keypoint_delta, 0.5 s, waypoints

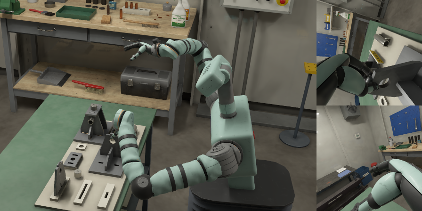R -83 838 1926, -88 41 -24, -31 -11 94, 81, tips 13 -10 103, 18 89 104, 3 90 105. L -129 1110 1665, -46 88 14, -19 6 -98, 4, tips 12 -32 104, 18 -48 105, 3 -48 105. Base. Camera 1241, 3 49 87, 100 -6 0

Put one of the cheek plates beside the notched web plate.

R500500500500501501500499501 L498472498497500487502499513t500509500i500493500m500493500 B500500500
